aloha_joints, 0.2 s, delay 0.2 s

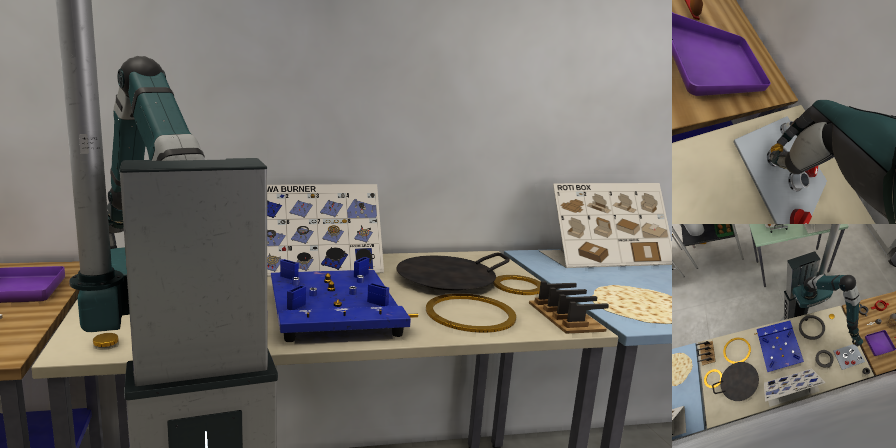R joints -20 40 114 -11 0, 572 198 917, 0 0 -100, 94 33 0, 2, tips 15 35 124, 16 60 125, 7 44 65. Torso joints 708. Base. Camera -1115 62 1464, 92 -29 -26, -29 -96 3
[-0.342, 0.699, 1.990, -0.194, 0.004, 0.02, 0.015, 0.035, 0.124, 0.016, 0.060, 0.125, 0.007, 0.044, 0.065, 0.708, 0.000, 0.000, 0.000]

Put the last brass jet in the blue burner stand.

[-0.255, 0.489, 2.184, -0.174, 0.002, 0.00, 0.016, 0.043, 0.121, 0.016, 0.052, 0.123, 0.007, 0.044, 0.063, 0.708, 0.000, 0.000, 0.000]
